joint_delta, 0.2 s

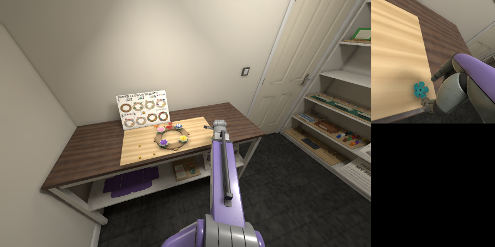R joints 32 92 39 -9 -55 14, 583 -341 60, 0 0 -100, 72 -69 0, 20, tips 15 20 122, 15 75 123, 6 36 87, -9 31 78, -19 32 70. Torso joints 593. Base. Camera 35 137 735, 72 -30 -62, -38 -92 0

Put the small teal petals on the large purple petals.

R500491500499509502501t500500500i500501500m500500499r500500500l501499500 B500500500
